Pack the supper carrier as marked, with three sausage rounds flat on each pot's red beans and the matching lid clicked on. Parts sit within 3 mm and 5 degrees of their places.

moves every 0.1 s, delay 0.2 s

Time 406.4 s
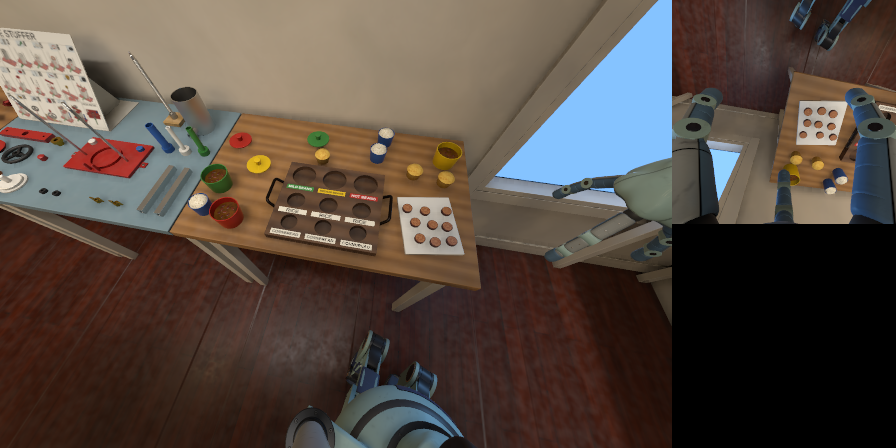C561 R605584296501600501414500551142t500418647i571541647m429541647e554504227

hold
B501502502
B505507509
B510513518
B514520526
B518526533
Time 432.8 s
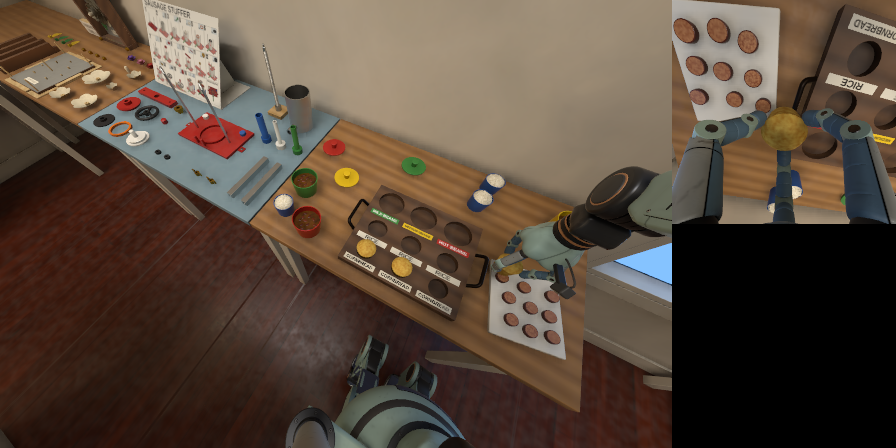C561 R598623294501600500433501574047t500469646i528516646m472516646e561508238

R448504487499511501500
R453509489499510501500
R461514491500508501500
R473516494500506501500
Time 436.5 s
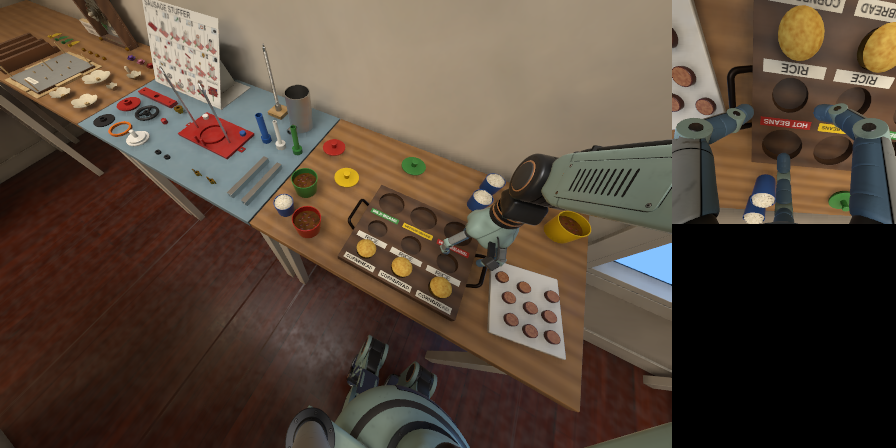C561 R582629310499600499439500579077t500453647i540523646m459523646e559511245

R529500542501493500500
R529500543500493500500
R529501543500492500500
R529501542501492500500
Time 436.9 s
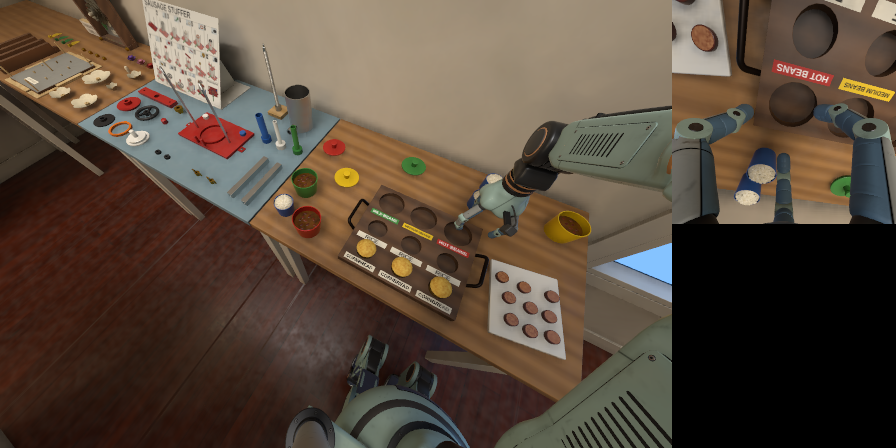C561 R595628328499600499431500572077t500453647i540523646m459523646e566520258

R528501540501493499500
R525501537501494499500
R521501532501495500500
R516501524501496500500
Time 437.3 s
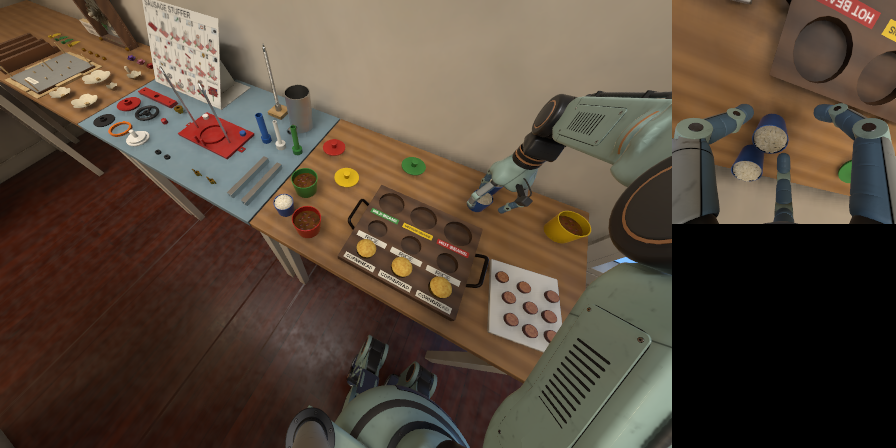C561 R607629346499600499423500564077t500453647i540523646m459523646e573534272

R511502515501497499500
R505501507
hold
hold
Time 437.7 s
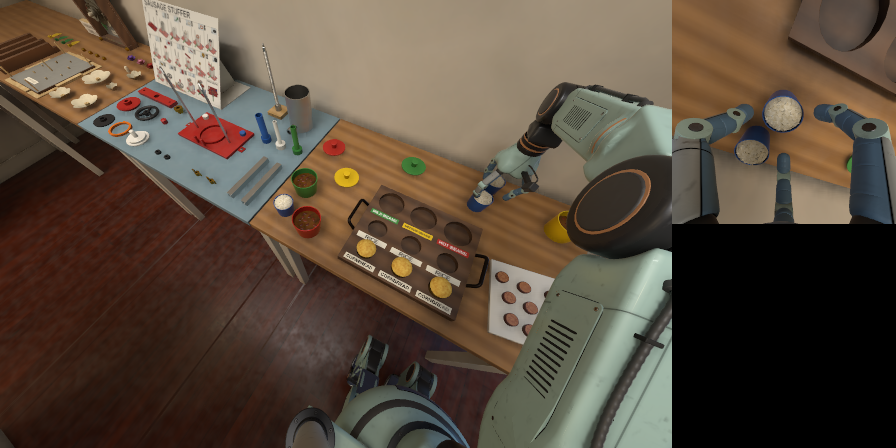C561 R613630355500600499420500560077t500453647i540523646m459523646e577545279

hold
R500507498
R500515496501500500500
R500521497
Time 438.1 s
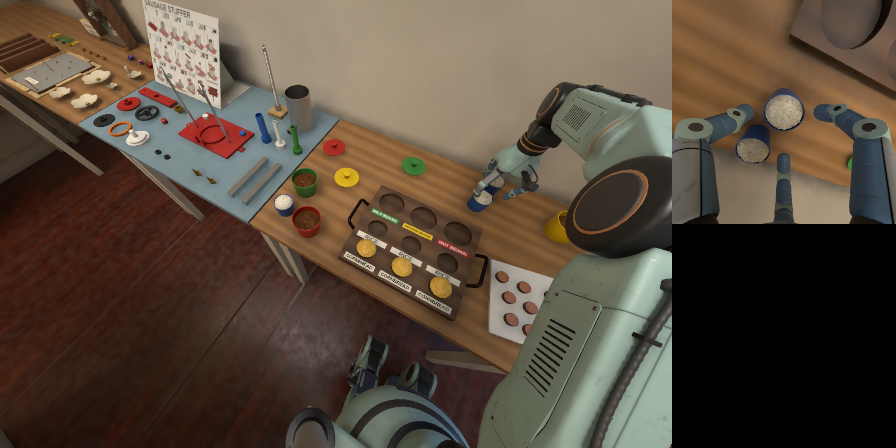C561 R613630355500600500420500560077t500453647i540523646m459523646e577546279

R500522498
R500518499
R500511500
R500505500
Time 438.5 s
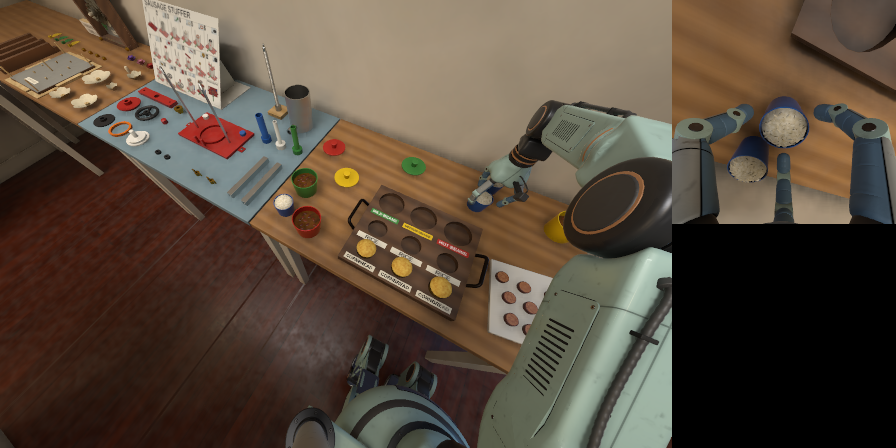C561 R613638354500600500420500560077t500453647i540523646m459523646e578547280

hold
hold
hold
Rt500512500i490494500m510494500
Rm511494500
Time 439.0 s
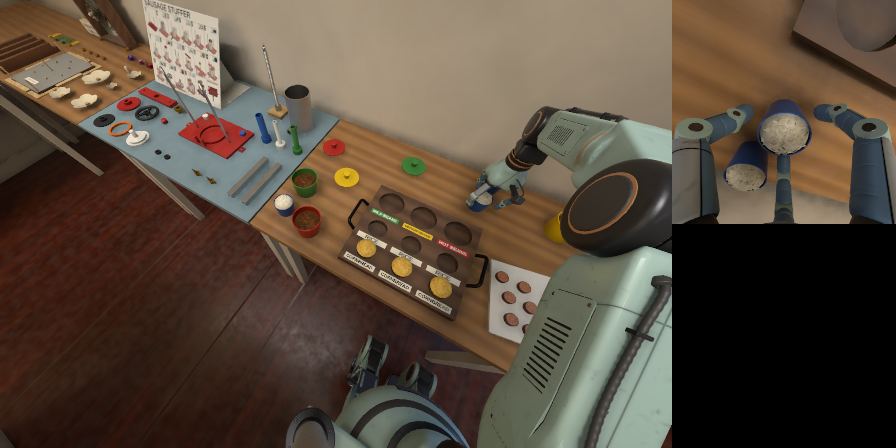C561 R613641354500600500420500560077t500453647i540523646m459523646e578548280

Rt500512500i490494500m511494500
Rt500503499i497498499m503499499
Rt500505498i493496498m507497498
Rt500508497i489494497m511494497
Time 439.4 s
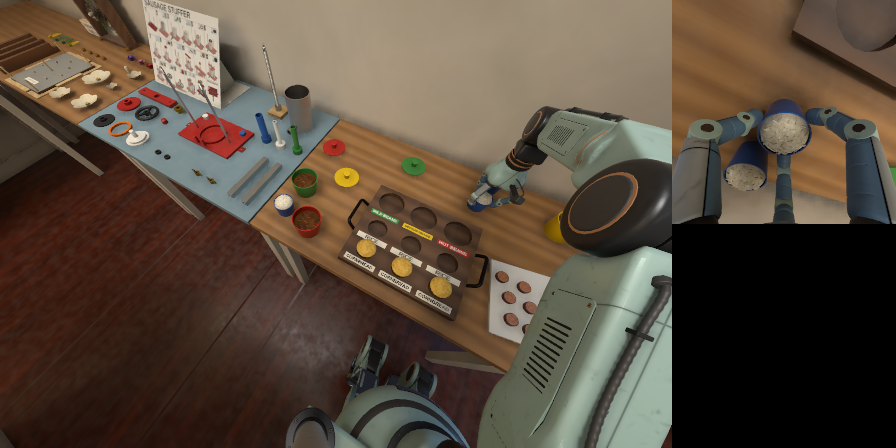C561 R613640354500600500420500560055t500465647i531518646m469518647e578548280

R500495500t500509498
R500485500t500508498m510494497
R496475498500501500500
R489467493500503500500
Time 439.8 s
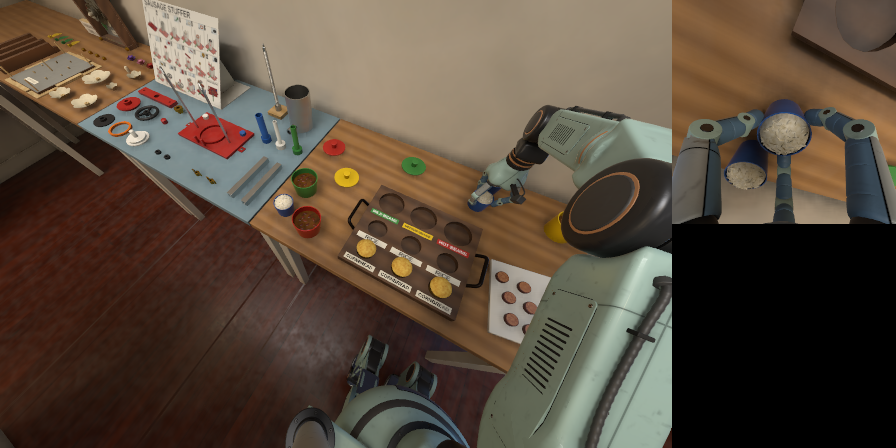C561 R613639354500600500420500560053t500466646i530517646m470518646e578547280

R478469486500505500500
R466478479499507500500
R459488475499508500500
R456494473499508500500
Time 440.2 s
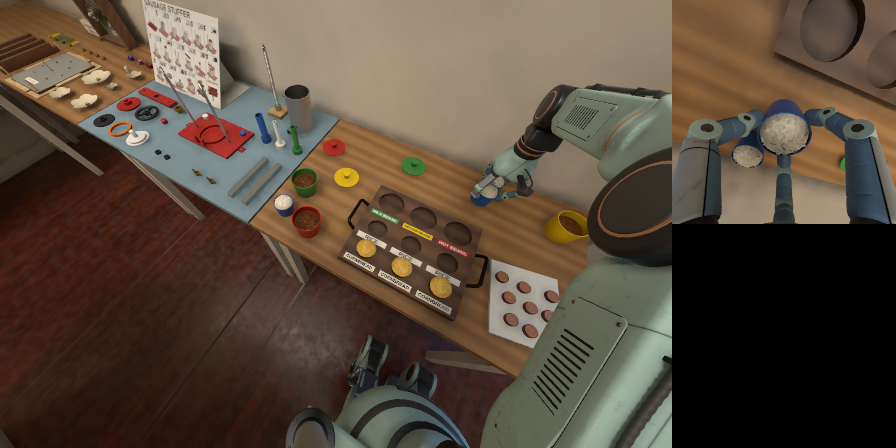C561 R606627350500600501423500564053t500466646i530517646m470518646e574538275

R456497472500509500500
R456499472500509501500
R457499473499508501500
R456499473499509500500
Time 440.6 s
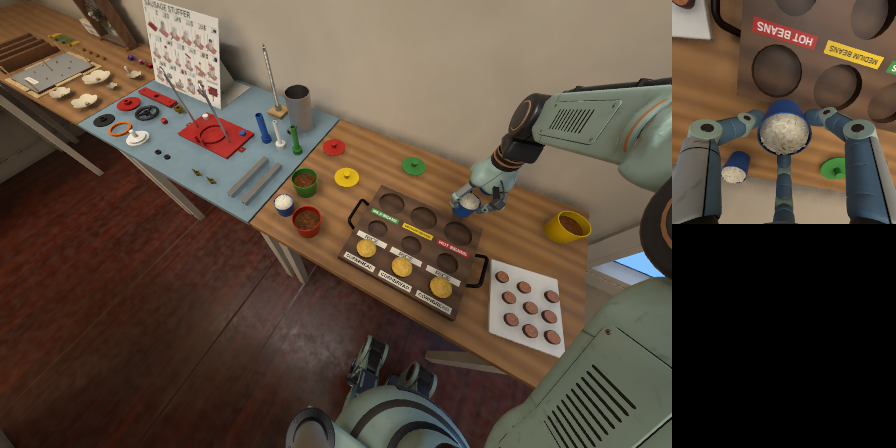C561 R588624338501600501432500574053t500466646i530517646m470518646e565524265

R456500474499509500500
R456501473499509501500
R460503475499508501500
R465506478500507501500
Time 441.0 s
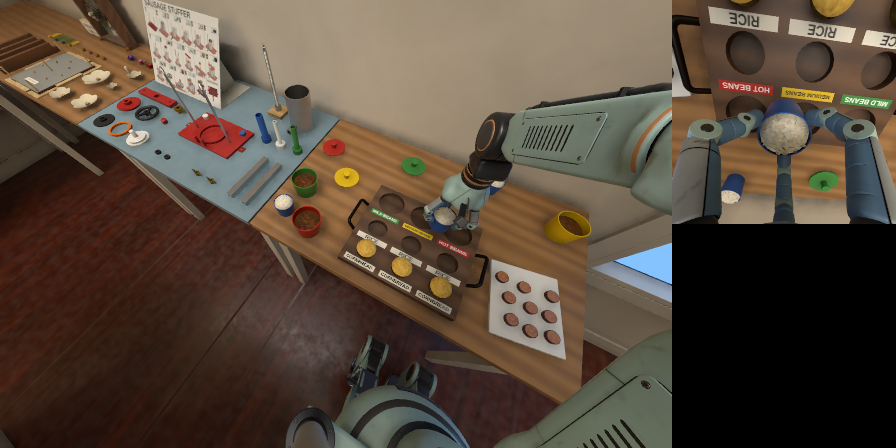C561 R568625327501600500443500582053t500466646i530517646m470518646e557516256

R474508484500505500500
R484509490499503500500
R492508495
R498504498500501501500
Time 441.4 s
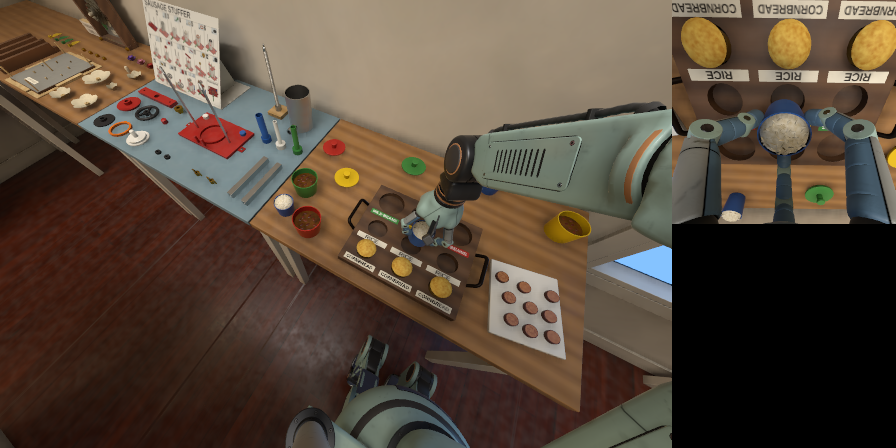C561 R555628318501600500451500587053t500466646i530517646m470518646e553512250

hold
R500499500i490495497m509493497
hold
R500503500
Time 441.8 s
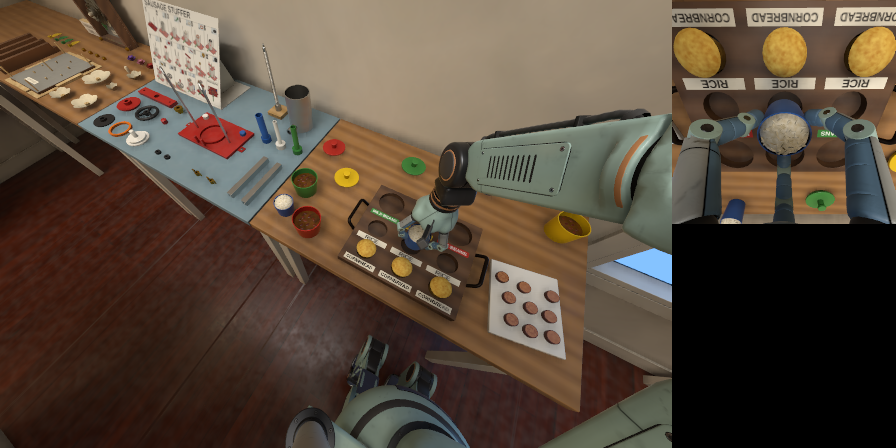C561 R553629317500600500452500588053t500466646i530517646m470518646e552512250

R499510499500499500500
R499516499
R499519500
R500517499
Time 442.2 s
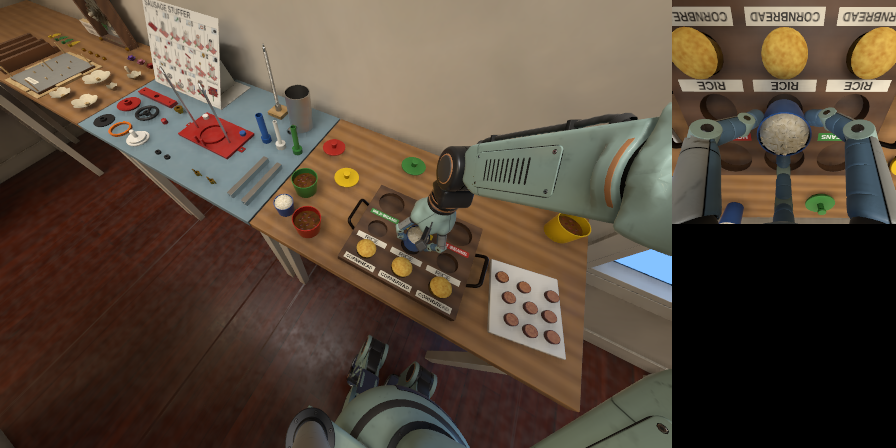C561 R553632317500600500451500587053t500466646i530517646m469517646e552513251

R500511499
R500505500
hold
R500500500
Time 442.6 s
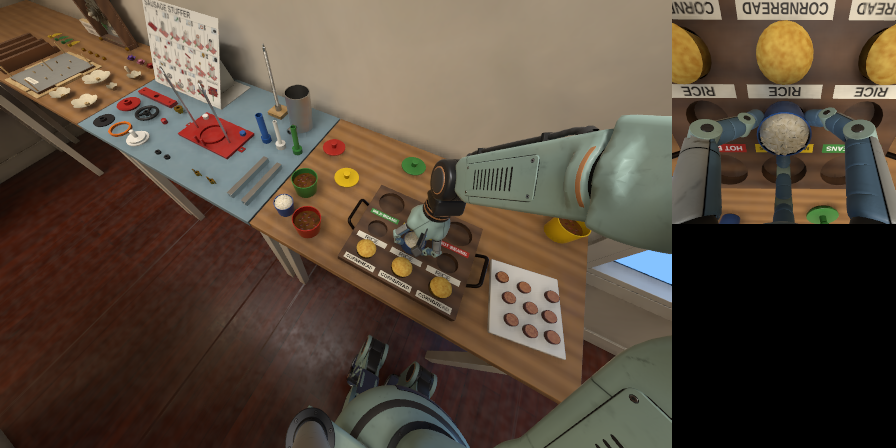C561 R553638317500600500451500587053t500466646i530517646m469517646e552515255

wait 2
R500500500t500504499i495497499m505497499
R500501500t500501500i499500500m501500500
Rt500498500i502501500m498501500
Rt500496500i504502500m496502500
Rt500489500i509505500m491505500
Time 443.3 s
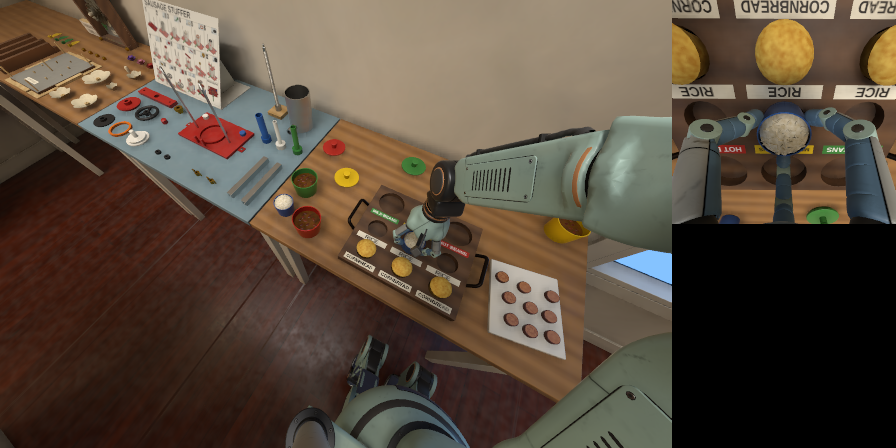C561 R553639317500600500451500587054t500465646i530518646m469517646e553515255

R500499500t500489500i509505500m492505500
R500490500t500493500
R499480500
R490473503500502500500
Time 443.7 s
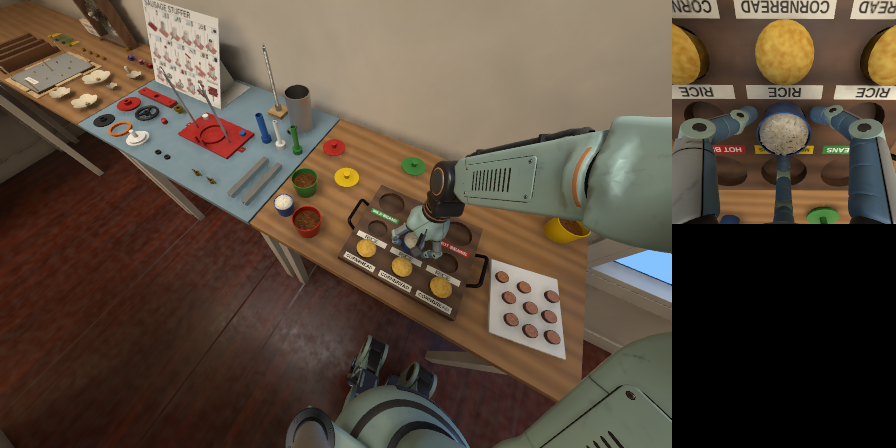C561 R553639317500600500451500587072t500456646i537522646m462521646e553515255

R479471507500505500500
R465480512500507499500
R455490516500509500500
R450497518499510500500
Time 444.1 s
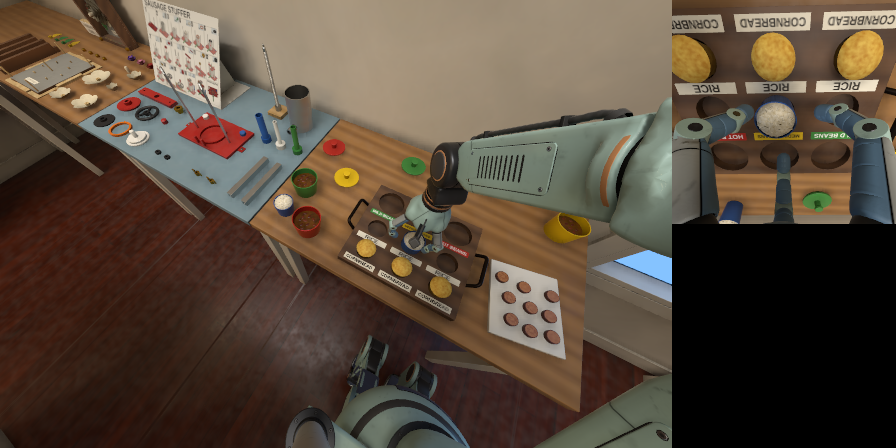C561 R548628319500600500454500589077t500454646i540523646m459523646e551512250

R450499518499510500500
R449500518500510500500
R450500517501509501500
R450500517501509501500
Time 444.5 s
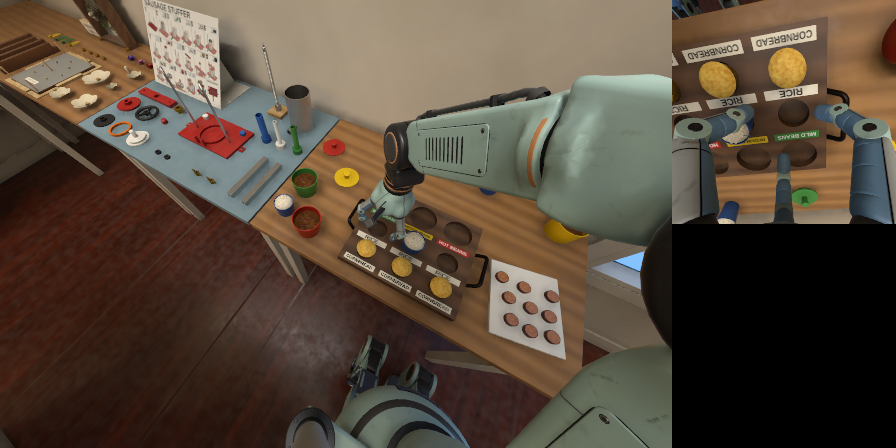C561 R528625326501600499467501595077t500454646i540523646m459523646e544515256

R450500517500510500500
R450501517500510500500
R450501518501510501500
R450500518501510501500
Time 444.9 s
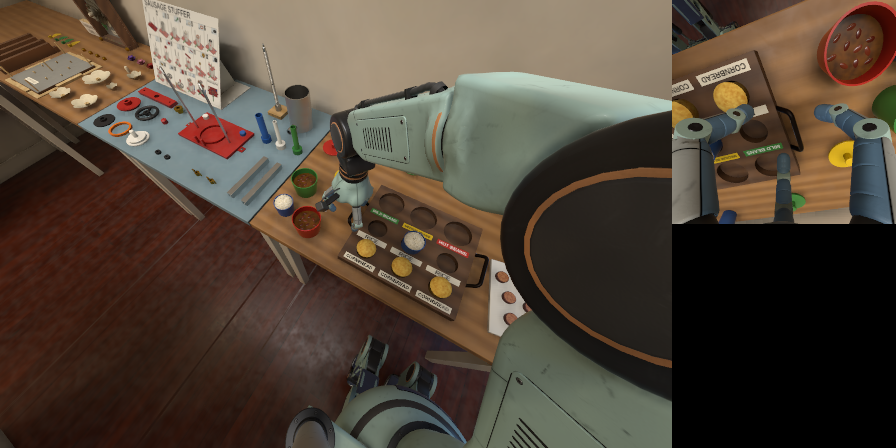C561 R506625334501600499482501598077t500454646i540523646m459523646e534520264

R450500517500509500500
R451501517500509500500
R451502517501510501500
R456504515501509501500
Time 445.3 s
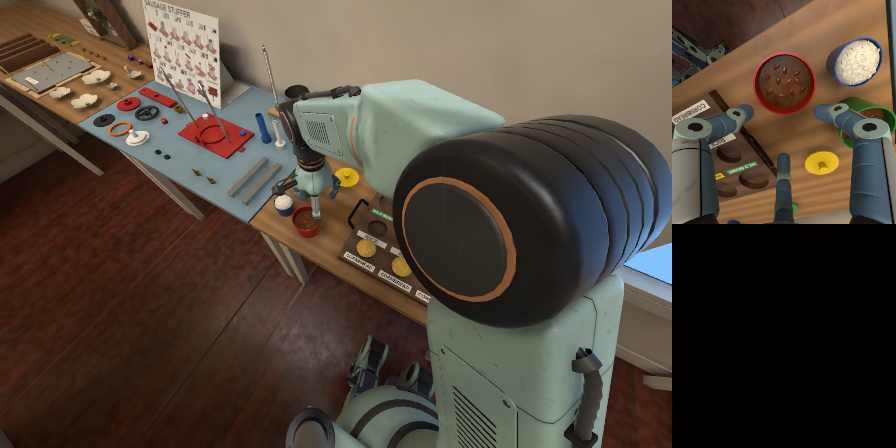C561 R484625341501600499497501600077t500454646i540523646m459523646e522529272

R463506513501507500500
R475507509500505500500
R484507505500503501500
R494504503
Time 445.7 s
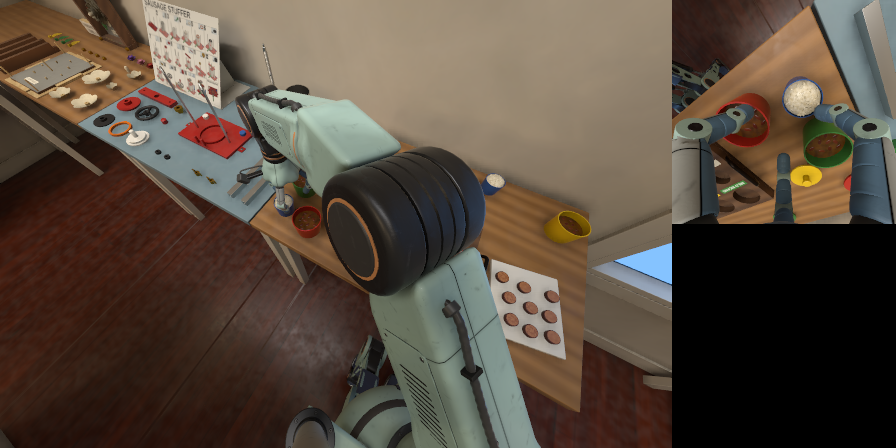C561 R465627348501600499510500600077t500454646i540523646m459523646e510542278

R499501501
hold
hold
R497503502501502500500
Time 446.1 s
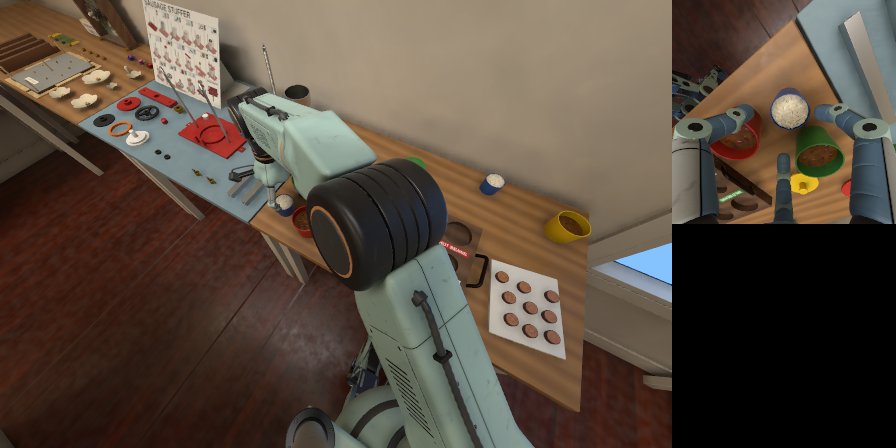C561 R461628349500600499513501599077t500454646i540523646m459523646e507546280

R495506505501504500500
R496514504500505500500
R498521502500504500500
R499522501
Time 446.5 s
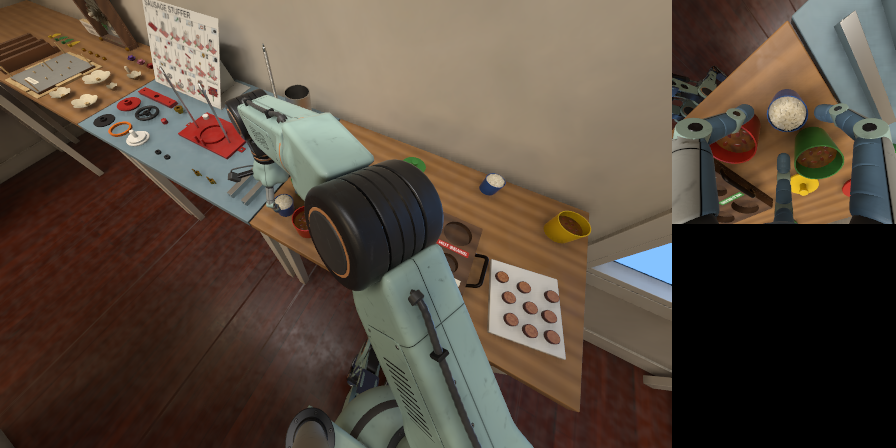C561 R460630350500600500515500599077t500454646i540523646m459523646e507547280

R500518500
R500512500
R500508500
R500504500
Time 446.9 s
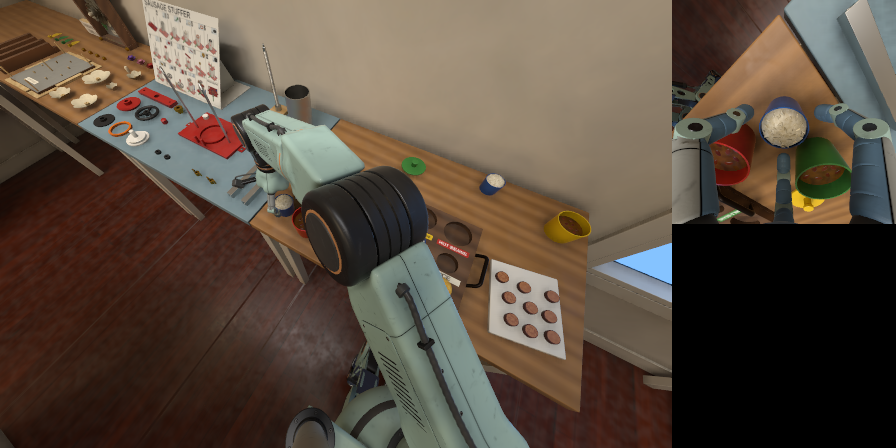C561 R459639351500600500519500598077t500454646i540523646m459523646e505551282

hold
hold
R500500500t500506500i495497500m505497500
Rt500512500i490494500m511494500
Rt500512500i490494500
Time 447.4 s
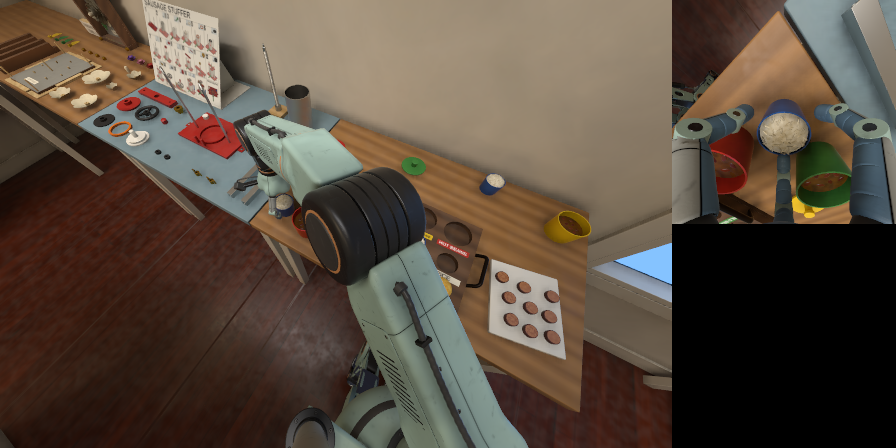C561 R459640351500600500519500598077t500454646i540523646m459523646e505552282

Rt500503500i497498500m503499500
Rt500503499i495497499m505497499
Rt500506498i492495498m509495497
R500499500t500509498i489493497m512493497
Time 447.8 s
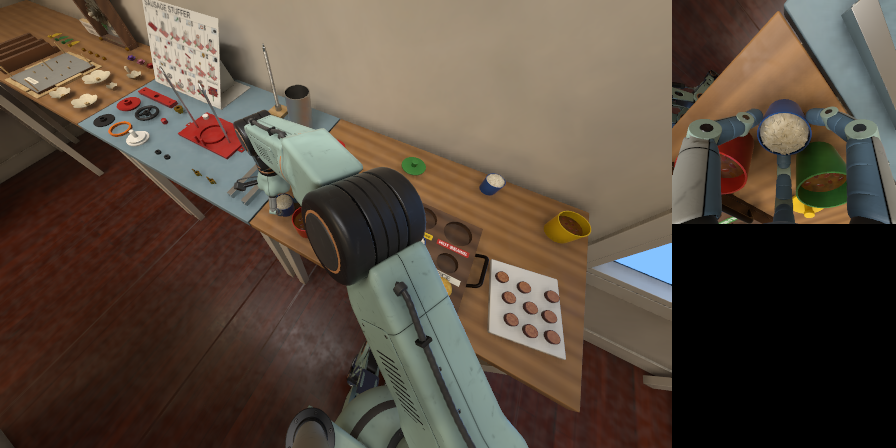C561 R459640351500600500519500598058t500464646i532518646m468519647e505552282

R500491500
R501480500i490495497
R504468499500499500500t500508498m509495497
R509461497500497500500
R523465494500493500500
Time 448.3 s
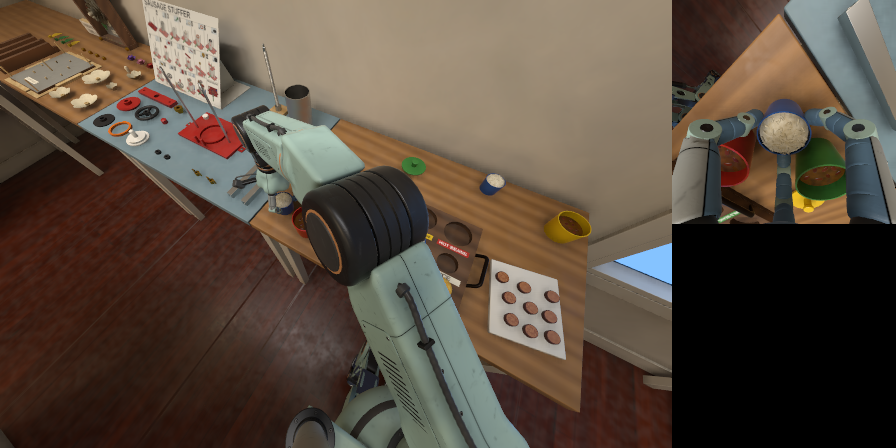C561 R459637351500600500519500598053t500465646i531517646m470517646e506550282

R537475490500490500500
R545485488500488500500
R548492487500487500500
R548496487499487500500
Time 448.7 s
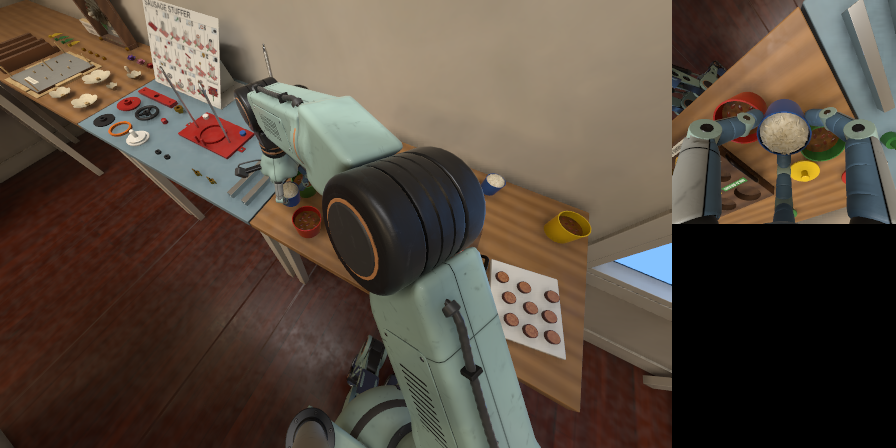C561 R469623348500600501510499600053t500466646i530517646m470517646e513538277

R548498486499487500500
R548499486499487499500
R548500487500487499500
R549500487500487500500
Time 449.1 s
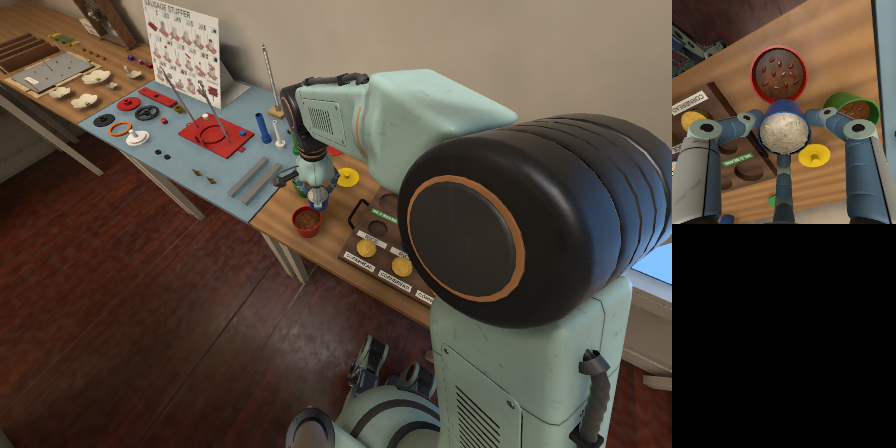C561 R490620342499600501490499599053t500466646i530517646m470517646e526526270

R548500486499487500500
R548503486499487500500
R546506488500487499500
R540511490500488499500
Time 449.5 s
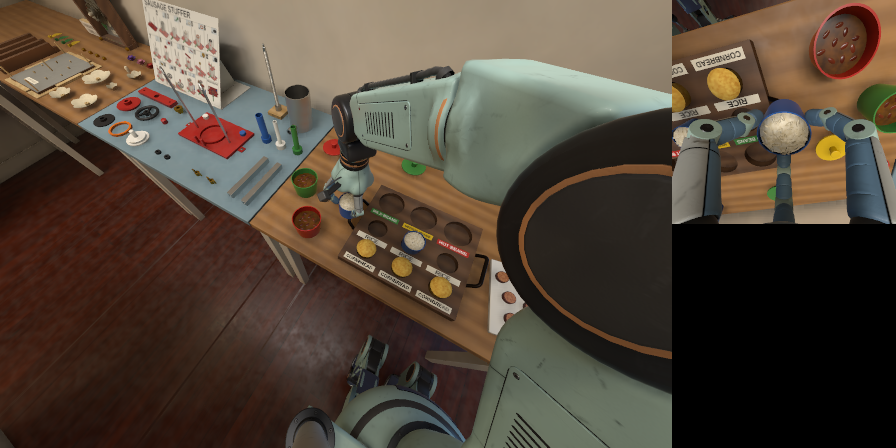C561 R511621336499600500470499595053t500466646i530517646m470517646e537519263

R531515491500491500500
R519516494500495500500
R509513497
R502507499499499499500
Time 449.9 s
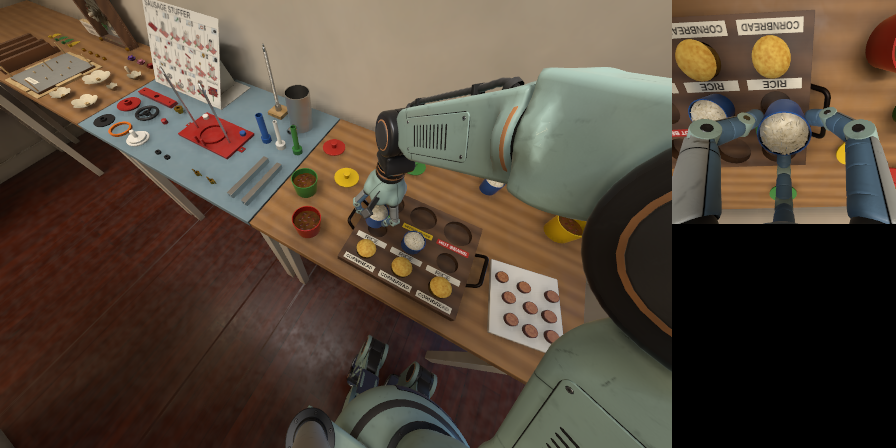C561 R528625332499600501454499589053t500466646i530517646m470517646e544517259

R500502500
hold
hold
R499507500
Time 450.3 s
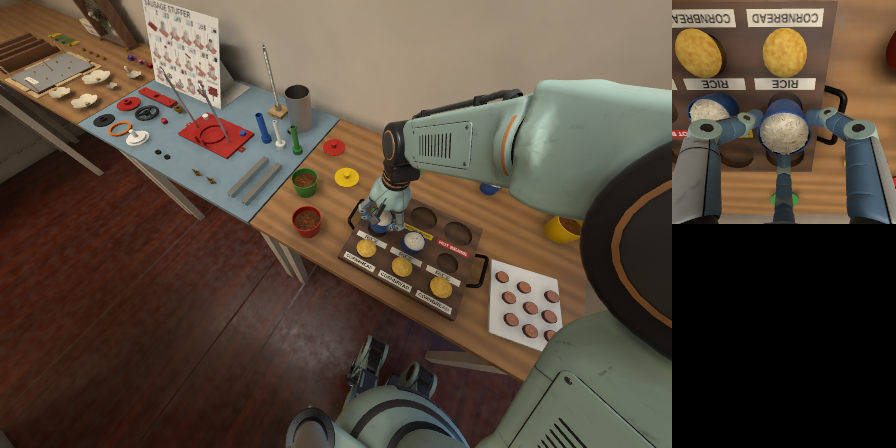C561 R531629331500600500452500588053t500466646i530517646m470517646e545518260

R498514500501500500500
R499518500
R500518500
R500514500
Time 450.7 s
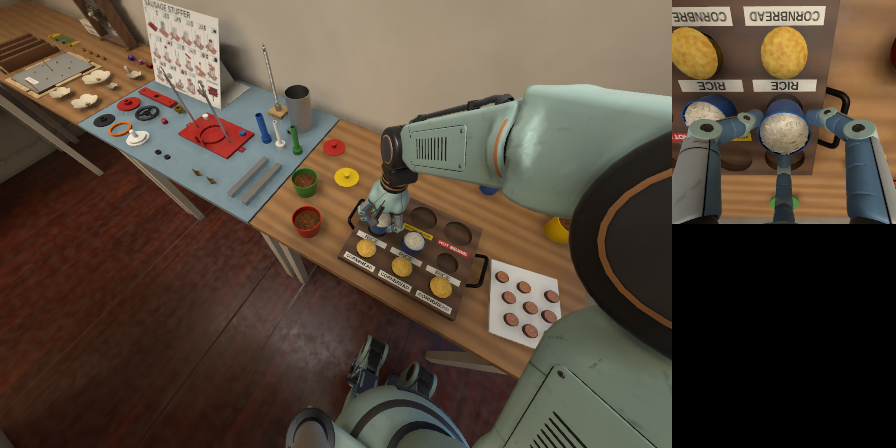C561 R530632331500600500452500588053t500466646i530517646m470517646e544519262

R500508500
R500504499
hold
hold
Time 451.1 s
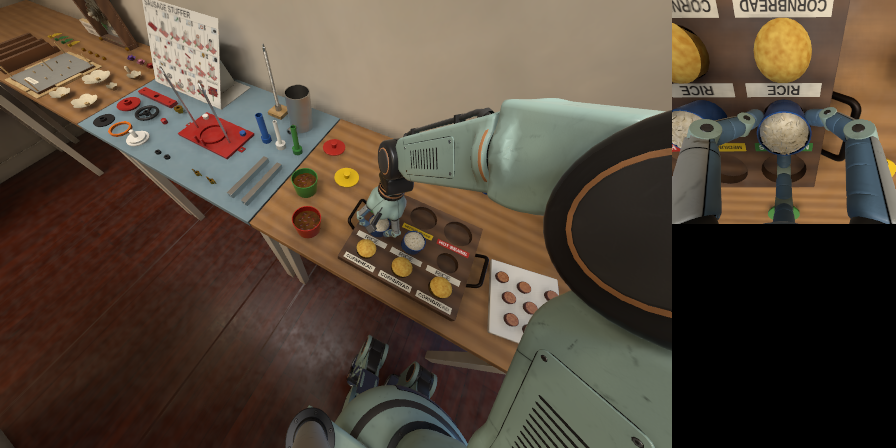C561 R530638331500600501452499588053t500466646i530517646m470517646e544521265

Rt500506498i493495498m507496498
R500501500t500502500i498498500m502499500
Rt500499500i501501500m499501500
Rt500497500i503502500m497501500
Rt500495500i504503500m496502500
R500499500t500483500i514508500m486508500
R500490500t500479500i517510500m482510500
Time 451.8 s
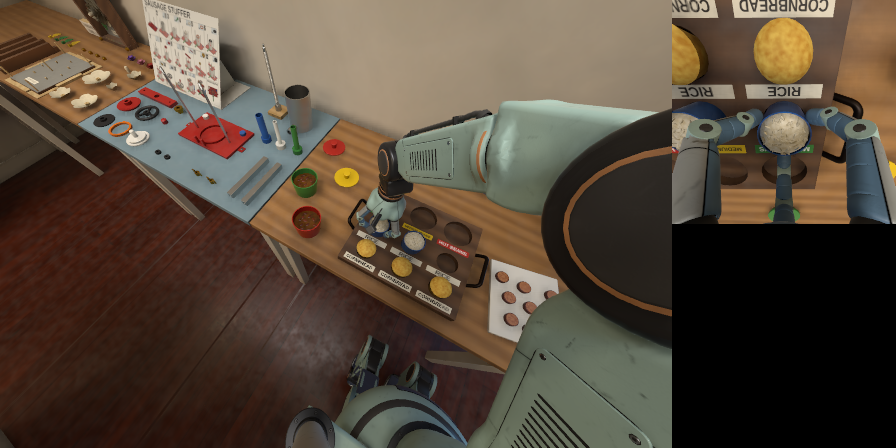C561 R530639331500600501452499588057t500464646i532519646m468518646e544521265

R498480501t500484500i514508500
R490472501m492505500
R478470501
R463479502
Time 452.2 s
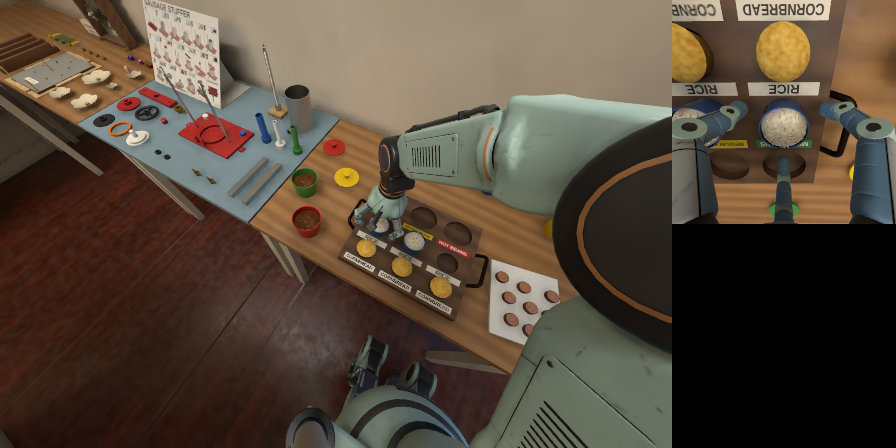C561 R530635331500600501452499588094t500444646i547528646m452527646e544519263

R452490503
R447497504
R446499504
R447500504
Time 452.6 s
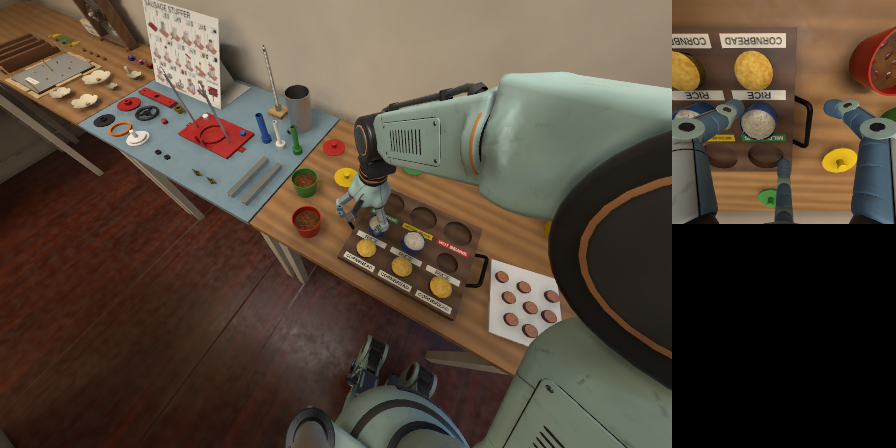C561 R515625332500600501452499588100t500442646i550529646m450529647e539518261

R447502503
R453504503499500500500
R461505503
R472506502
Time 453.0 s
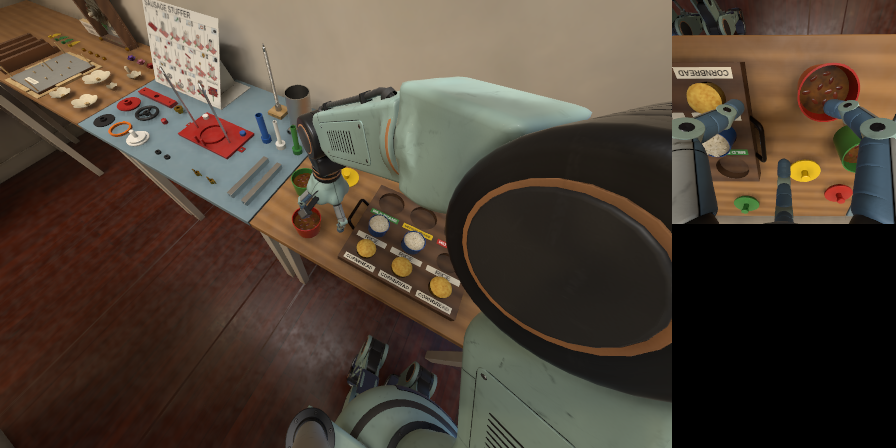C561 R492625333500600500452500588100t500442646i550529646m450529647e528523266

R484507501
R494505500
hold
R500500500
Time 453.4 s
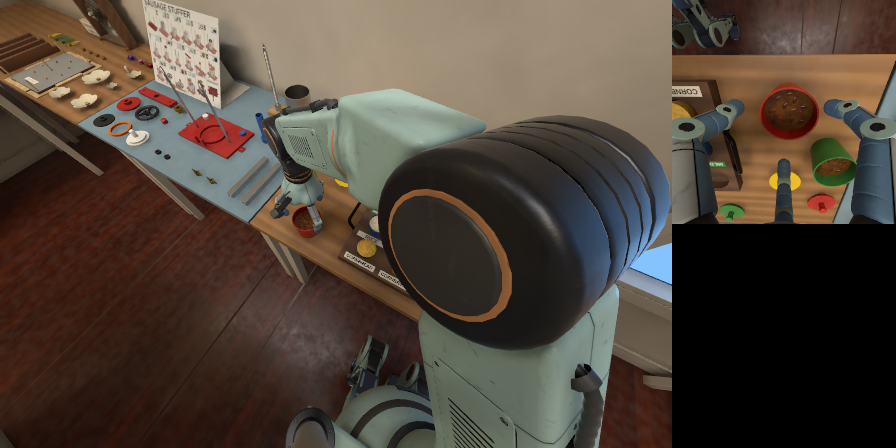C561 R479628334501600499452501588100t500442646i550529646m450529647e521527269

hold
R500501500
R498506501
R497513502501500500500
R498518501
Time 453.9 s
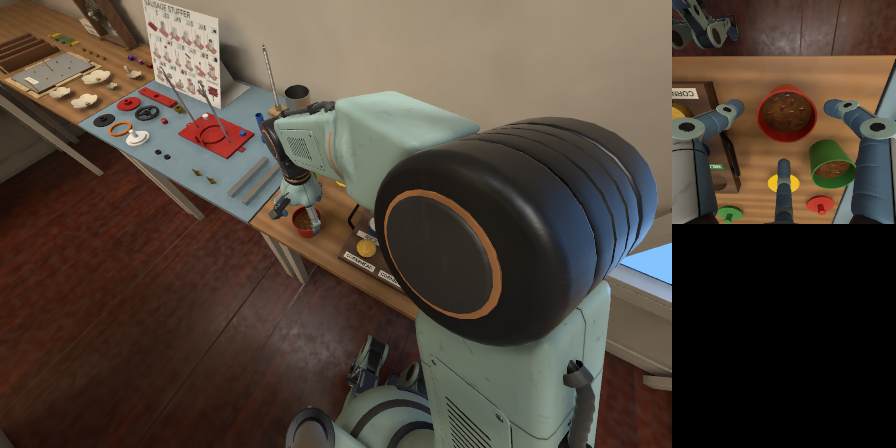C561 R479629334500600500452500588100t500442646i550529646m450529647e521528269

R499519500
R500515500
R500510500
hold
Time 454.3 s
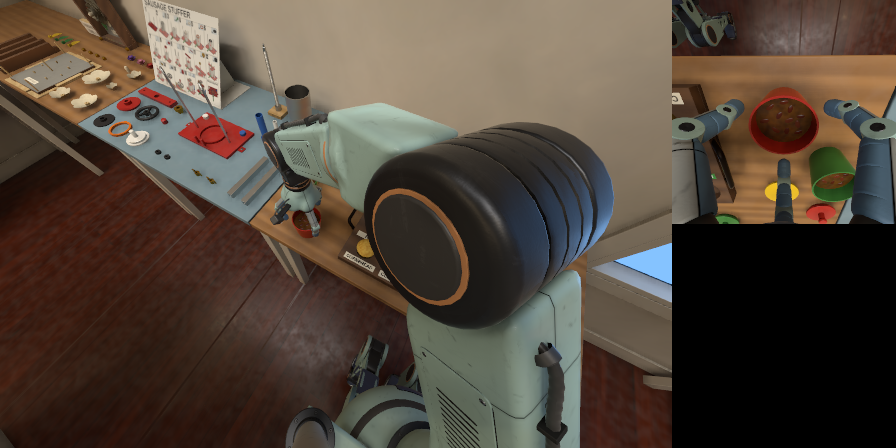C561 R478635335500600500452500588100t500442646i550529646m450529647e519530271

hold
hold
Rt500514500i489494500m510494500
hold
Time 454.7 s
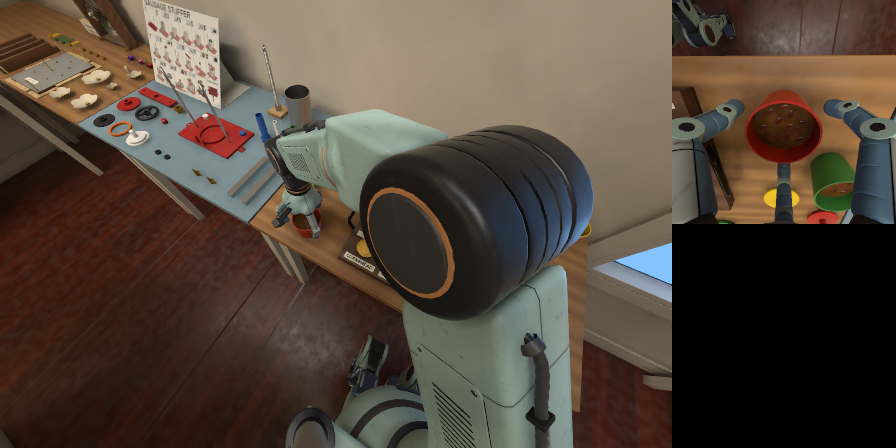C561 R478638335500600500452500588100t500442646i550529646m450529647e519531272

Ri490494500m510494500
Rt500499500i497498500m503498500
Rt500504499i492495499m509495499
Rt500510498i485491497m516491497
R500495500t500512498i483491497m517491497
R500485500m516491497
